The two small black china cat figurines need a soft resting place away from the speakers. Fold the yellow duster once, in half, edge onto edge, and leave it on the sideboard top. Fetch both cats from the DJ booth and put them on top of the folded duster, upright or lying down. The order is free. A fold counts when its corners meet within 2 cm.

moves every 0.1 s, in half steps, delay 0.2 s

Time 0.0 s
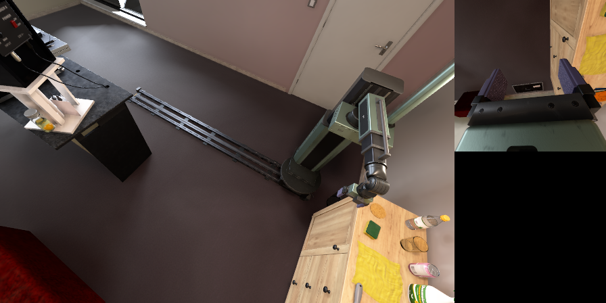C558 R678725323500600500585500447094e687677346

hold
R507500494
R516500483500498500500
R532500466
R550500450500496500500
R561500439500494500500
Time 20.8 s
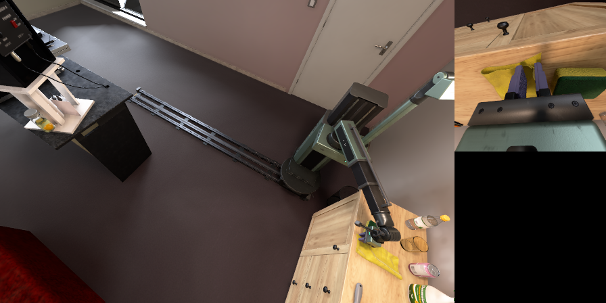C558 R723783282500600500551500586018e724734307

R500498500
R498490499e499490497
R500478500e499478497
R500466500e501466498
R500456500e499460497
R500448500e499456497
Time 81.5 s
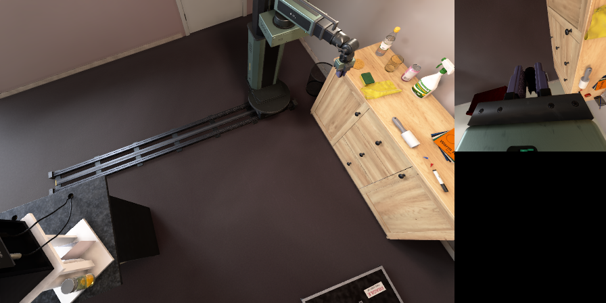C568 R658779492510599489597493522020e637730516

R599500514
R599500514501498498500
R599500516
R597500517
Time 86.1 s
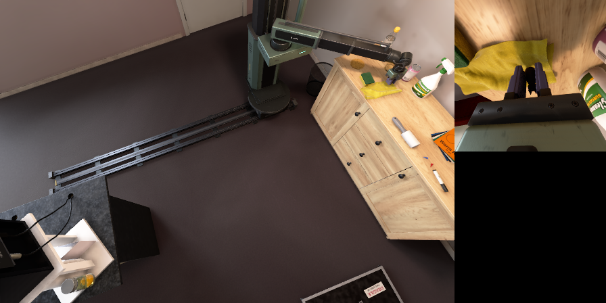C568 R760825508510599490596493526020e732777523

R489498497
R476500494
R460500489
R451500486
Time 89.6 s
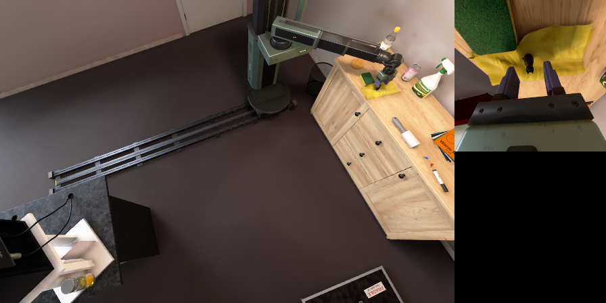C568 R742820503510599489596493526046e714773519

hold
hold
hold
R500500502500498500500
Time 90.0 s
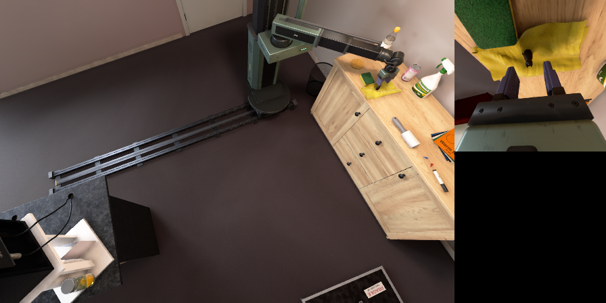C568 R742817503510599490596493526046e714769519

R505500503500486500500
R512500505500476502497
R515500509499470502500
R515500509499466502500
R517500508500464502500
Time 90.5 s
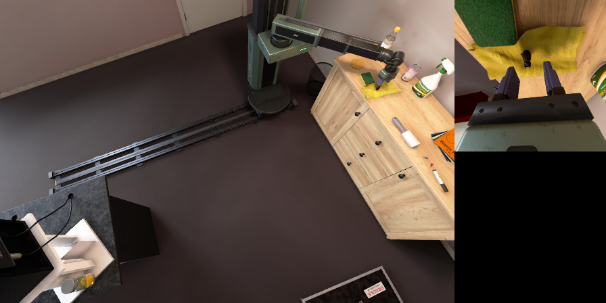C568 R742817503511599490594493533046e715769519

R517500508500464502500
R515500511498464500500
R517500510498464500500
R517500508499464502500
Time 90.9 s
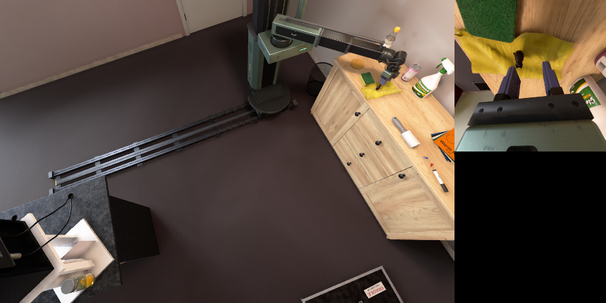C568 R746817505511599493580495559043e718769520

R515500509499464502496
R515500509500464502500
R517500508500464502500
R517500508499466502500
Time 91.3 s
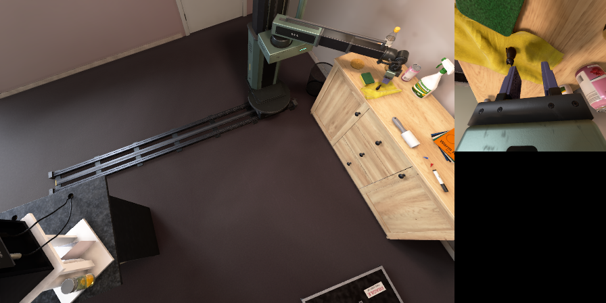C568 R750817508512599495560497580039e722769521

R515500509499466502500
R515500509499464502500
R517500508499464502497
R517500510500464502500
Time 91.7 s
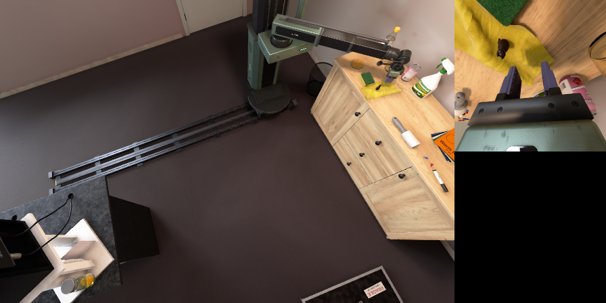C568 R753817509511599497539498592039e725769521

R515500511500464502500
R515500509498466500500
R515500509498466500500
R515500509499464502500
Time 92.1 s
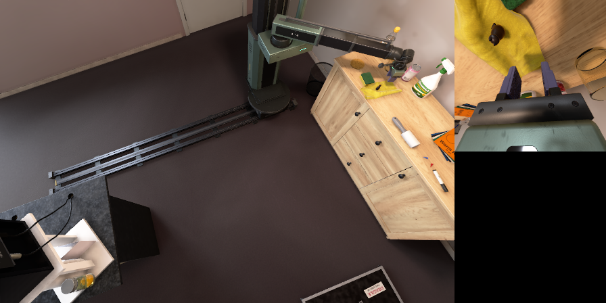C568 R757817512509600500508499600039e729769522

R516500506499464502497
R516500506500464502500
R515500509500464502500
R515500509499466502500
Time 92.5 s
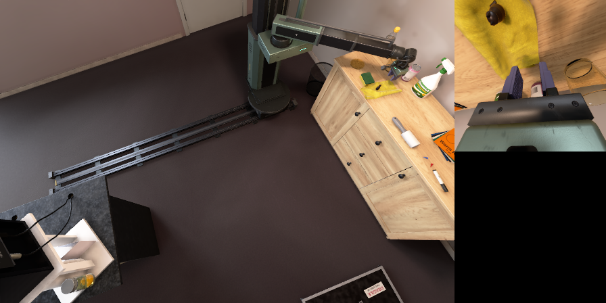C568 R760817513508600501484500599033e733769523

R515500509499466502500
R515500509499464502500
R515500509499464502496
R517500508499464502500
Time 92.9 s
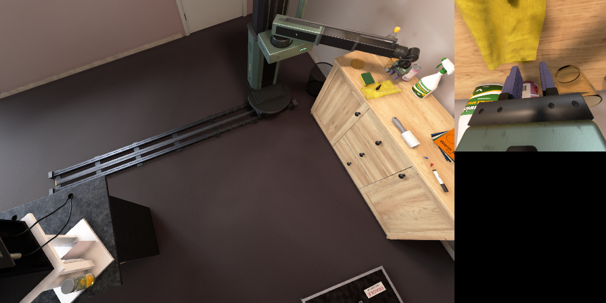C568 R764818515506600503454500589033e738769524

R517500508500466500500
R514500507500468500500
R510500506499472502500
R507500504499484502500
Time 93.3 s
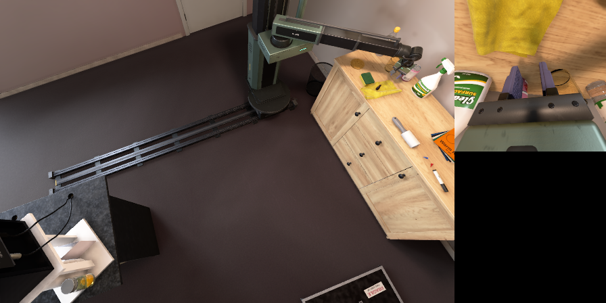C568 R767818517504600503431500573029e742769525

R502500501500496500500
hold
hold
hold
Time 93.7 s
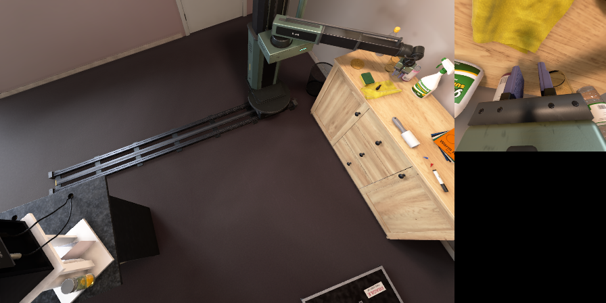C568 R769818518502600503422500563029e744769526

hold
R500504500
R500518500e500518500
R500534500e500534500
R500546500e500542500
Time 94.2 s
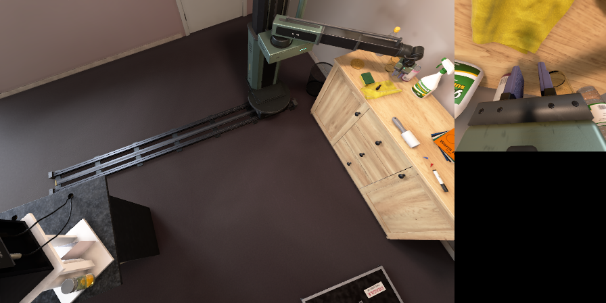C568 R769818518502600503422500563029e744769526

R500546500e500544500
R500540500e500540500
R500524500e500524500
hold
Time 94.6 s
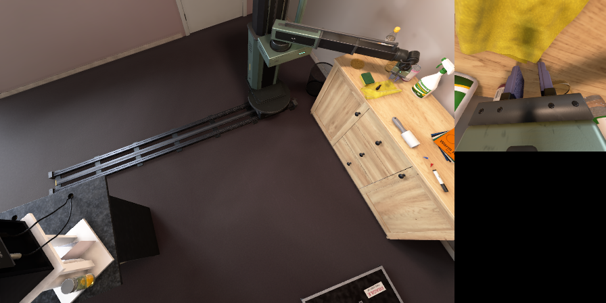C568 R769828518502600503422500563029e744778526

hold
hold
hold
hold
hold
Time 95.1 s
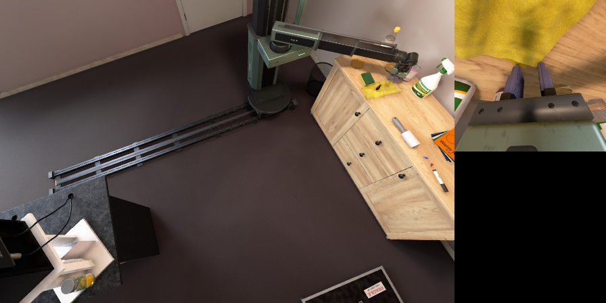C568 R769830518502600503422500563029e744781526

R500502500
R500506500
R500508500
R500508500
R500508500
R500508500
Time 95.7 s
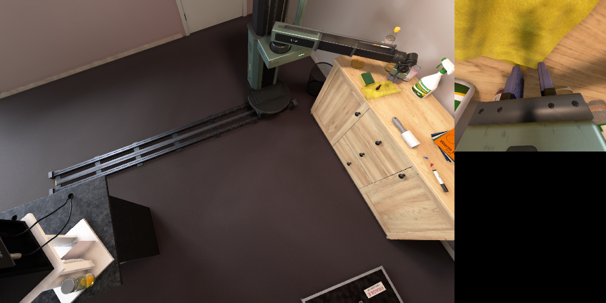C568 R769831518502600503422500563029e744782526

R500508500
R500508500
R500506500
R500506500500500500497
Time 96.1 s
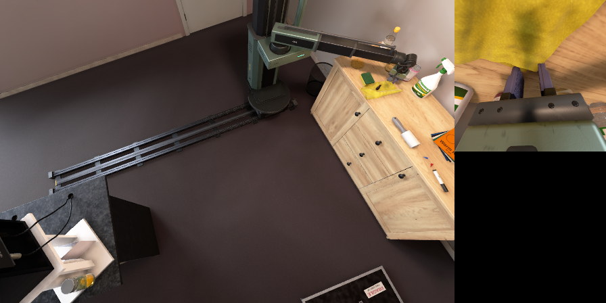C568 R769833518502600503422500563029e744784526

R500500500500500500509
hold
hold
hold
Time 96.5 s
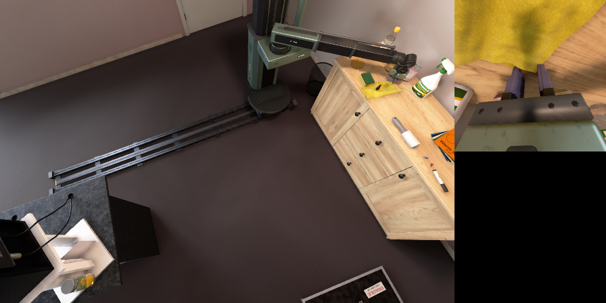C568 R769833518502600502422500563026e744784526

hold
R502500500502500500494
R502500500502500500490
R500500500500500500500
R500500500500500500490
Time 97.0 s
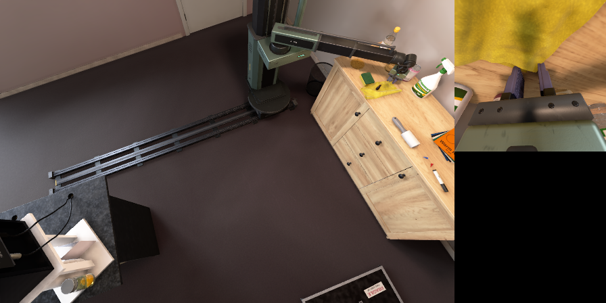C568 R768833518502600503422500563028e744784526

hold
R500500500500500500493
hold
hold
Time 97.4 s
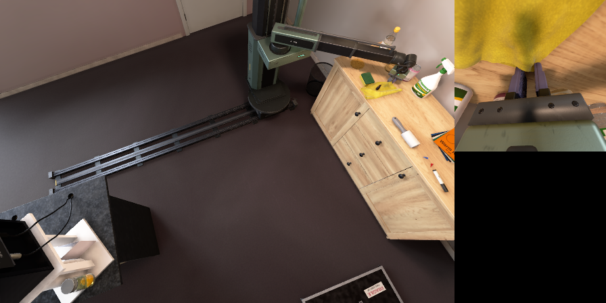C568 R768833518502600503422500563018e744784526

R500500500500500500504
hold
hold
hold
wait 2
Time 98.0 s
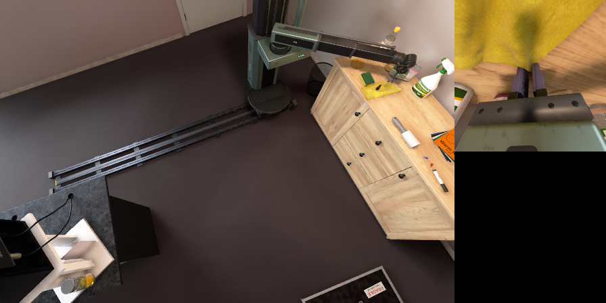C568 R768833518502600503422500563012e744784526

hold
R502496500
R502484500e500484498
R500470500e500472498
R498468500e498468500
R500478500e500478500
hold
